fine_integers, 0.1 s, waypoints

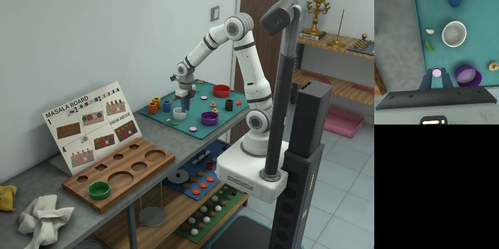R 484 2 110, -1 1 -100, 1 -100 -1, 22. Base. Camera -558 1334 1043, 52 -68 -52, -79 -62 1
48400,152,10952,-31271,-133,87,2247,0,0,0

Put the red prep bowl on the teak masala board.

49398,-6597,11034,-31418,-7,5,2247,20,-9,10
